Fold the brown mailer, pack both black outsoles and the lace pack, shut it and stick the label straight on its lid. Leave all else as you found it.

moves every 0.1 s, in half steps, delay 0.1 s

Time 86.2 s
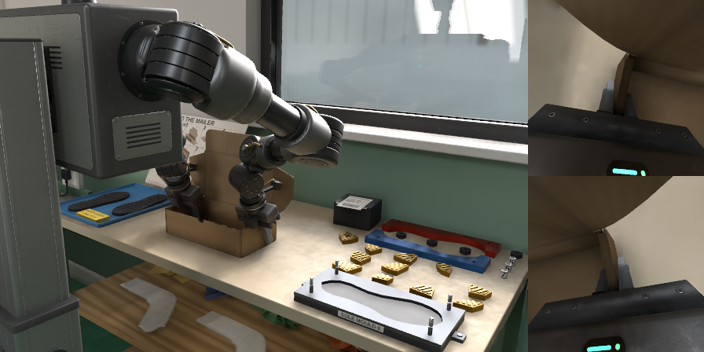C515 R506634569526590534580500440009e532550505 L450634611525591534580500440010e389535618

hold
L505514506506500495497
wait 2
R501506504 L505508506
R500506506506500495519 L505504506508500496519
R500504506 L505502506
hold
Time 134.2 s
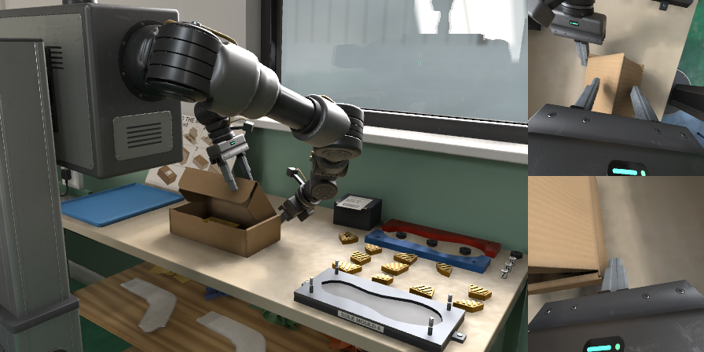C515 R513627584446571545558493581000e542544498 L489595567538592490442515420056e418516612

L495544494523498494500
L495540494523498493500
L495540496524498491500
L495538496526496489500
L497534497528496492503e546520466
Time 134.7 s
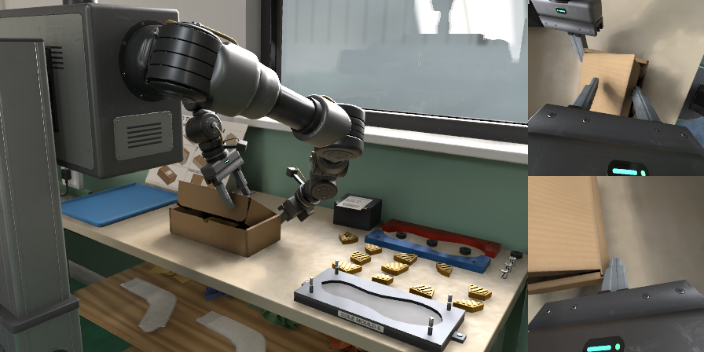C515 R513627584446571545558493581000e542544498 L487605564543590507445533423060e425523607

L498526499523496494500e541514471
L500520500516498495500e527512479
L499514502
L501510503
hold
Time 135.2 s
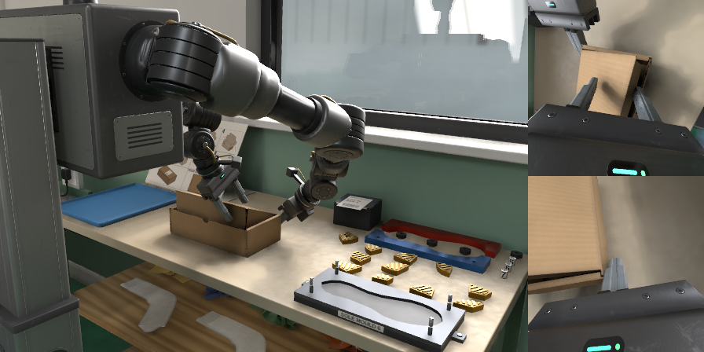C515 R513627584445571545558493581000e542544498 L486610563547586519448545427064e431525602

hold
hold
L494508494491500508520
L486512483481500515524
L484514483476500518500
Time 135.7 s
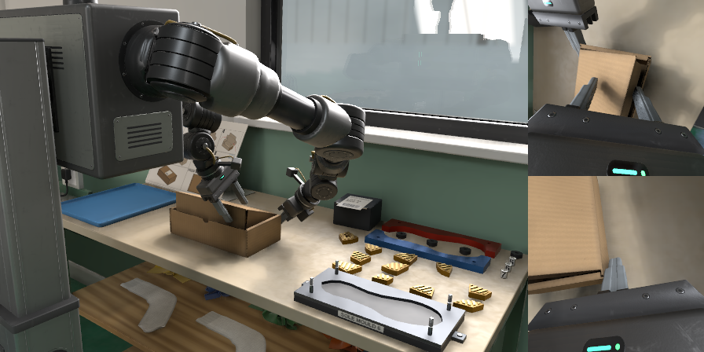C515 R513627584445571545558493581000e542544498 L485611562544589516446540426064e429526603

R503496499503500499515 L488516486476500518500
R528468498507500490500 L492518491481500513500
R555440498515502479525 L495520494489500509500
R577434501519502472500 L499522497494500506500
R583452503520502469508 L498524499
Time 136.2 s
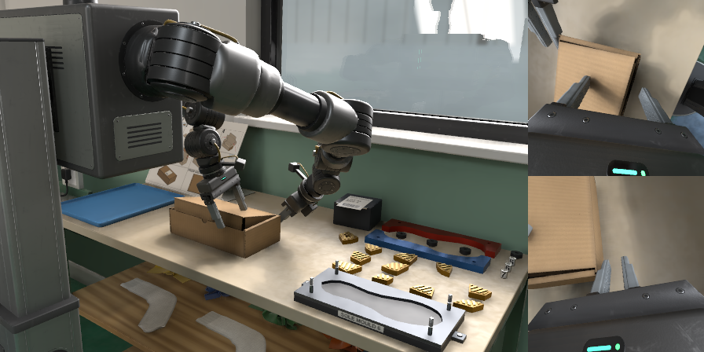C515 R520619584452572550558482580025e549538491 L483615559534594502443522421088e426528605

R585472510520502469500e527468475 L500524500
R584486512520504469508 L499522502
R584492513520504469500 L499514502
R586492512521504467507
R584492512520504469500
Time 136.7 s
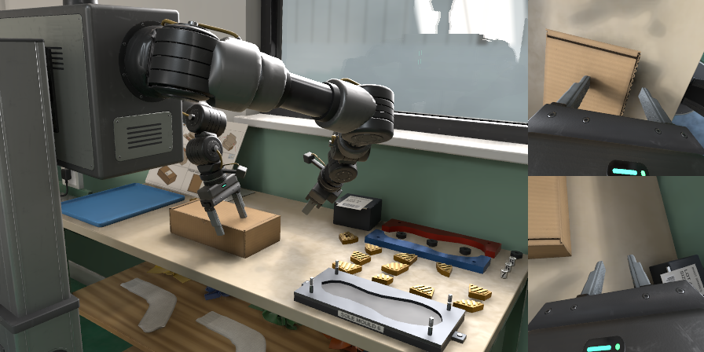C515 R541613586474572564551454573047e554533486 L483619559533594501443521421088e426531604

R583492509520504469507
R579492510518504470500
R570492509517504472500
R548494507512502481500
R527498502507502490500
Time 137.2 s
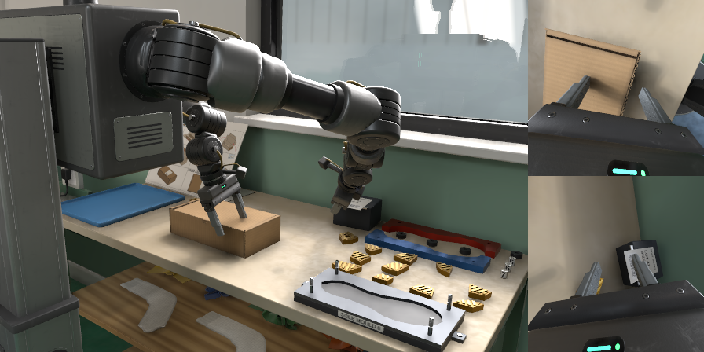C515 R561611589494565575537431562055e556535482 L483619559533594501443521421088e426531604

hold
R502500501
R499498502
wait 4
R498498499
hold
